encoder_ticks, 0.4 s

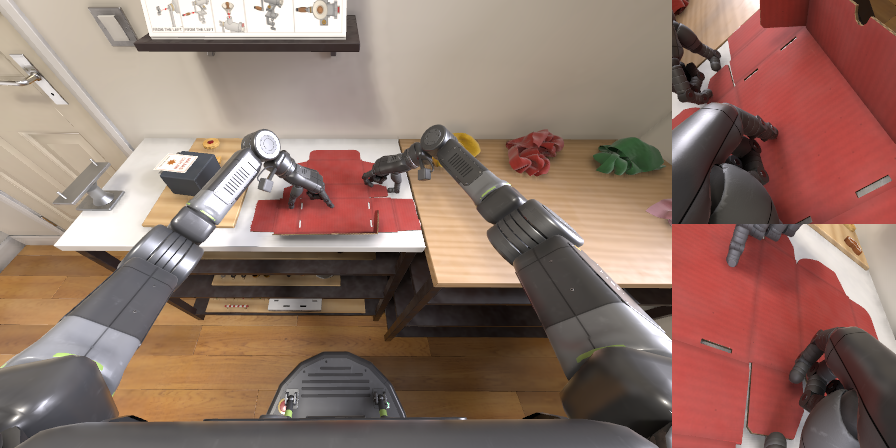R joints 69 21 -57 43 95 -67 -66, 635 -142 4, 3 8 -100, 30 95 9, 28, tips 15 16 108, 16 76 107, 6 44 74, -10 40 66, -21 39 60. L joints 60 17 -45 63 76 -81 -59, 562 69 12, 1 1 -100, -3 100 1, 73, tips 15 13 122, 15 -107 123, 6 -43 74, -10 -40 66, -21 -39 60. Torso joints 256. Base. Camera 103 -1 536, 60 0 -80, -1 -100 0
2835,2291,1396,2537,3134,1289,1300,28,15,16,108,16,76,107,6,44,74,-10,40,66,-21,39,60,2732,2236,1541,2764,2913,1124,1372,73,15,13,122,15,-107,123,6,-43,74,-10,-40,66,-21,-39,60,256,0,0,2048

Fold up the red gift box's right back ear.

2861,2291,1387,2578,3128,1279,1359,25,17,20,106,16,75,107,6,44,75,-10,40,66,-21,39,60,2726,2230,1531,2749,2905,1129,1364,58,13,8,123,17,-111,122,6,-44,74,-10,-40,67,-21,-39,60,256,0,0,2048
